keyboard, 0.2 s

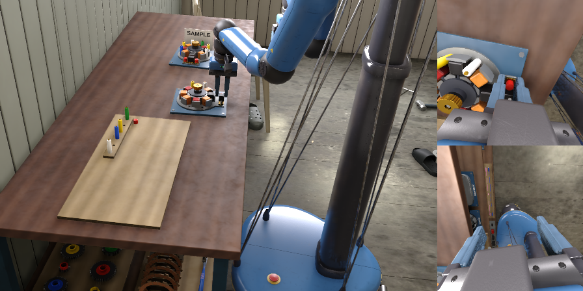R 304 676 1756, 0 100 0, 99 0 12, 94. L 50 746 1468, 0 100 0, 100 0 -5, 21. Base. Camera 783, 3 55 83, 100 -5 0

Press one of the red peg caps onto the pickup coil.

L> r9 w1
